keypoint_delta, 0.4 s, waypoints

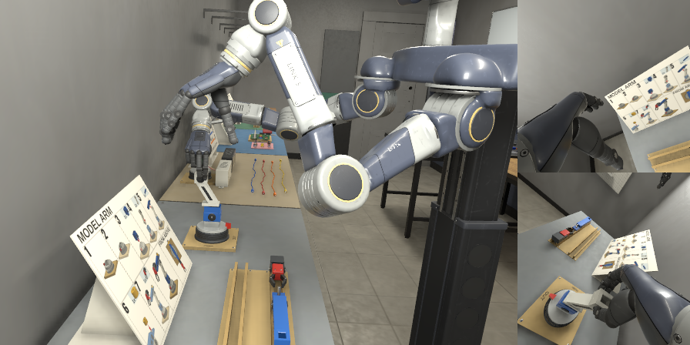R -159 352 1288, 1 100 0, 1 0 -100, 26, tips 15 25 124, 23 66 125, 6 66 125, -11 43 56, -22 42 51. L -98 134 749, 0 100 0, 100 0 10, 96, tips 15 12 123, 21 -106 124, 4 -106 125, -13 -107 122, -28 -104 102. Base. Camera 1378, 1 25 97, 100 -5 0

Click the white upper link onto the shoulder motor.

R500506499501500486500500516t503528491i499486496m499485494r500500500l500500500 L500500500501500500501500500 B500500500
